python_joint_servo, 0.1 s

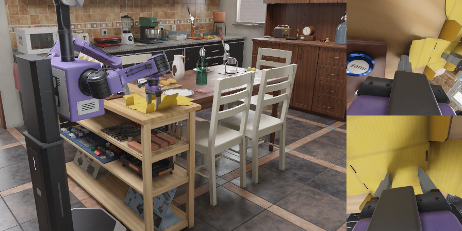R joints 104 16 68 82 -48 -88 87, 530 -29 15, 0 0 -100, 0 -100 0, 72. L joints 132 44 25 94 -11 -56 19, 540 242 30, 6 -47 -88, -2 -88 47, 0. Torso joints 672. Base. Camera -639 -1480 571, 64 70 -32, 74 -68 -1
right.servo_j([1.817, 0.280, 1.178, 1.435, -0.833, -1.537, 1.521])
right.gripper.move(0.072)
left.servo_j([2.302, 0.764, 0.433, 1.646, -0.194, -0.979, 0.336])
left.gripper.move(0.000)
torso.move(0.672)
base.move(0.000, 0.000, 0.000)

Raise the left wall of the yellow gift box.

right.servo_j([1.805, 0.277, 1.174, 1.428, -0.844, -1.527, 1.515])
left.servo_j([2.194, 0.837, 0.538, 1.547, -0.019, -1.133, 0.269])
